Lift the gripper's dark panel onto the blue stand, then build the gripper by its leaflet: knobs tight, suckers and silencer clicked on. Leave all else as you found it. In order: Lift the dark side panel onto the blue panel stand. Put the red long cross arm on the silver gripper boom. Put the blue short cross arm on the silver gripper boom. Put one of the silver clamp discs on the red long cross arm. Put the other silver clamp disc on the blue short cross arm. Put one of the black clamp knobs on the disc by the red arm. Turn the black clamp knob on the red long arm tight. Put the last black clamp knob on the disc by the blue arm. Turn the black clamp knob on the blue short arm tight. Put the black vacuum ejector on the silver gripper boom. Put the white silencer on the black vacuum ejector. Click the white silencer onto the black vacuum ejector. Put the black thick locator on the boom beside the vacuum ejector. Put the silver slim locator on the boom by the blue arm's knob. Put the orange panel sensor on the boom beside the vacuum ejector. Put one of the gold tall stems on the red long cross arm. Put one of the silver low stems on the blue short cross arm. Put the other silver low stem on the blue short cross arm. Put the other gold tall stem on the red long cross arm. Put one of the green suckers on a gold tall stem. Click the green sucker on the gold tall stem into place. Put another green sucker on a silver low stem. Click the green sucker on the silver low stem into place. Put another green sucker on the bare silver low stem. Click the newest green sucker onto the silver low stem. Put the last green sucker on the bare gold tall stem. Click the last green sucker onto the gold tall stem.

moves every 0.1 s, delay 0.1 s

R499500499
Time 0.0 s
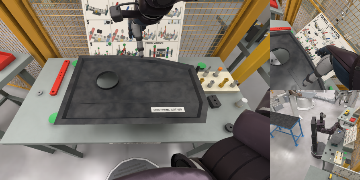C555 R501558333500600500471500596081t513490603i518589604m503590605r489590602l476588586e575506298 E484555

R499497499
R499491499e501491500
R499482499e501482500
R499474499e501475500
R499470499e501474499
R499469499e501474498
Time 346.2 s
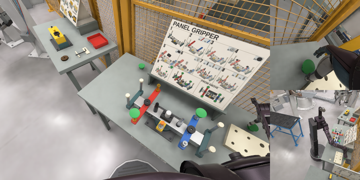C555 R660660306500600500599500489065t512500605i520578605m505578605r492534555l482533550e601596253 E492555

R497513500t500505500i500494500m500495500
R496525500499499500500
R496522500i500494500m500495500
Rt500504500i500494500m500495500
Rt500504500i500494500m500495500
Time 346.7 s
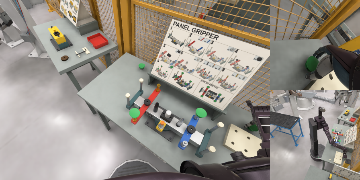C555 R659667306500600499599500490056t512504605i520572605m505573605r492534555l482533550e599598256 E492555

Rt500504500i500494500m500495500
Rt500504500i500495500m500495500
Rt500504500i500495500m500495500
Rt500504500i500495500m500495500
Rt500504500i500495500m500495500
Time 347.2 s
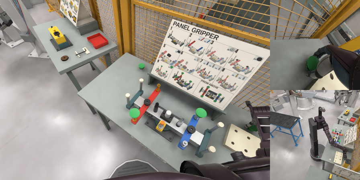C555 R659668306500600499599500490042t512510605i520563605m505566605r492534555l482533550e599598256 E492555

Rt500499500i500501500m500495500
Rm500495500
Rt501504500i499497500m500499500
Rt501511499i499494499m500498499r500500499l500500499
Rt501510499i499495499m500499499r500500497l501500498
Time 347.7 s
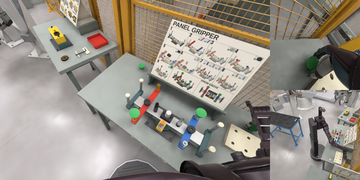C555 R660667306500600499599500490040t512509605i520563605m505561606r492534555l482533550e599598256 E492555

Rt500507500m500498499
Rt500507500m500497499l501500498
Rt500508499i500495499r500500498l500500498
Rt500509499m500496499r500500498
Rr500500498l500500498
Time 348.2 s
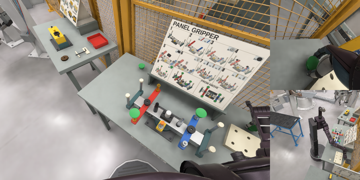C555 R660668306500600499599500490038t512511605i520562605m505561605r492534552l483533547e599598256 E492555

Rr500500498
hold
Rr500501498l500501499
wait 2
R497477495501498500500
R494456489501495500500t501508499r499501499l500501499
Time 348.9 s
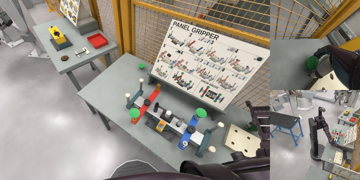C555 R659667306500600499599500490037t512511604i520562605m505561605r492534548l482534544e599598256 E492555

R488447480500488500500t501509499
R482454474499483500500t502510499i499494500
R478462470499480500500t502512498i499494499m500495498r500501499
R477467468500479501500i499493499l500500499
R478473467500479501500t501512499
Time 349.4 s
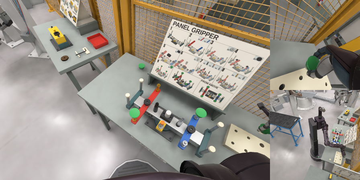C555 R653646295501600500599499514037t513512604i520561605m505561605r491536547l482535543e606588231 E492555

R479476468500479500500e486493450
R479479468500479500500e478502454
R478480468500479500500e473506457
R478481468500479500500e471505460
R478482468499479500500e471503463
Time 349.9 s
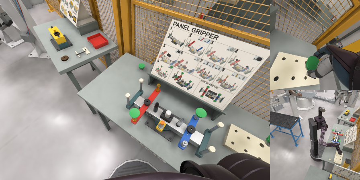C555 R643635279501600500588499547037t513512605i520561605m505561605r491536547l481535543e598586206 E492555

R479482468499479500500e471502466
R479483468500479500500e471500470
R479483469500480500500e470499472
R478484469500480500500e470500476
R479488469500480500500e470503480
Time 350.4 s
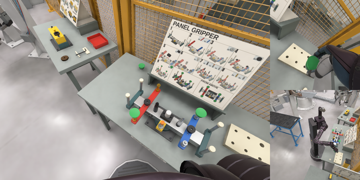C555 R633626263501600500566499575037t513512605i520561605m505561605r491536547l481535543e583587190 E492555

R480492471500480500500e472505485
R487495482500487501500e483504492
R494498493
Rt500510499i499494499m500497500
Rt499508499i499495499
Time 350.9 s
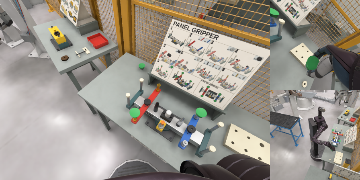C555 R627623254501600501548499588037t513512605i520561605m505561605r491536547l481535543e573588184 E492555

hold
Rt500508499
Rt501508499i500495499
R498500502
R498501502
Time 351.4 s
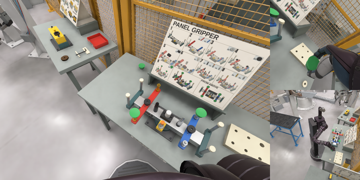C555 R627623254500600500549500587037t511511604i520561605m505561605r491536547l481535543e573588183 E492555

hold
hold
hold
B502502500
B508508500
Rt502509499 B516516501
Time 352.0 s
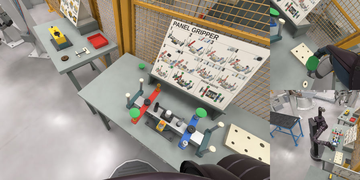C555 R627624254500600500549500587037t511511604i520561605m505561605r491536547l481535543e573588184 E492555

B525525501
B533533501
B540540501
B544544501
B547548501
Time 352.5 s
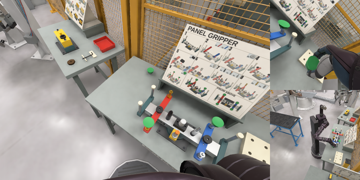C555 R626623254500600500548500587037t512511604i520561605m505561605r491536547l481535543e572588184 E492555

B549549501
B549549502
R499499501 B546547502
B543543501
B537537501
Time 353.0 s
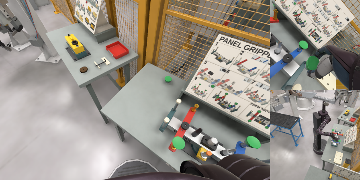C555 R627623254500600500549500587037t512511604i520561605m505561605r491536547l481535543e576588181 E492555

B530530501
B522522501
B514514500
hold
hold
